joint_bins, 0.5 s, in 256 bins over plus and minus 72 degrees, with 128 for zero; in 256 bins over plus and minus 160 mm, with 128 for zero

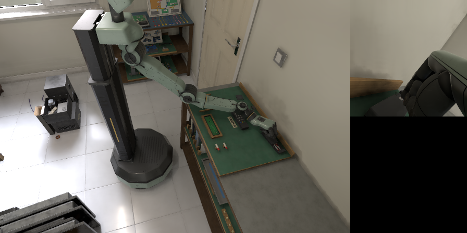R joints 10 47 39 -75 -34 80, 920 -262 66, 48 -45 -75, 55 -52 66, 0, tips 28 53 96, 24 58 149, 8 52 90, -13 49 79. Torso joints 536. Camera 334 -1015 1087, -1 66 -75, 100 3 0

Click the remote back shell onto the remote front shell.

128 129 120 118 130 139 0 128 128 128 127 131 129 128 128 128 128 128 128 128
